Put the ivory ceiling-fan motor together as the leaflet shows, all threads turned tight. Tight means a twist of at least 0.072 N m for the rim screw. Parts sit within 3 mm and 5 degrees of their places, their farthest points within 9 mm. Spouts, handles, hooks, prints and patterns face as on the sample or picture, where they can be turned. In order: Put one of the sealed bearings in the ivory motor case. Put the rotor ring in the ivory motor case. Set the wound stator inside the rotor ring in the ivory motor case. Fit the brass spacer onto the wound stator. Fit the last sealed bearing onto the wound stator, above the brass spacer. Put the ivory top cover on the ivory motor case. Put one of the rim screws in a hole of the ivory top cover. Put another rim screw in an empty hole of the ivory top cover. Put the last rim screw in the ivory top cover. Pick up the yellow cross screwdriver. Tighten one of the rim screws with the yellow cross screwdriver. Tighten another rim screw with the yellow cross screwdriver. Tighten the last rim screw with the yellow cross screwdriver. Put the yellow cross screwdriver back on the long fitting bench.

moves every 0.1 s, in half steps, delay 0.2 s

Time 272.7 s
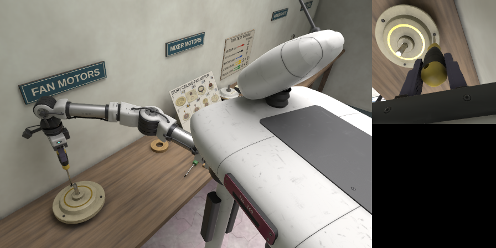C535 R386675434501600500427501569033e475630439

R500500500500388500500
R500500500500388500500
R500498500499388502500
R499500502497394501500
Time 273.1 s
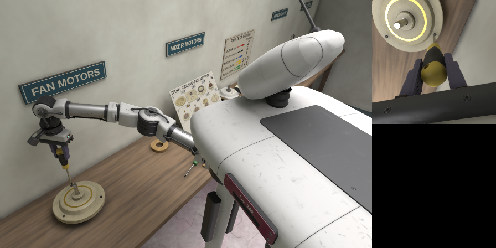C535 R386675434501600500400501499033e475631439

R500508500498430499500
R501514498501478498500
R501512498503542499500
R502506501500590500500
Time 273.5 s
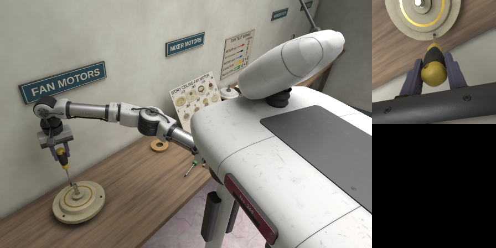C535 R386676434500600500418500443033e475632440

R501506503500614500500
R499506502501620498500
R500506500501622498500
R500506500503622499500
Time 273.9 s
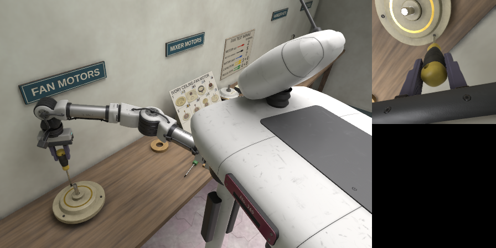C535 R386676434500600500400500498033e475631440

R502506501501622498500
R502506501501614498500e496506499
R502506501501576498500
R502506501501534498500
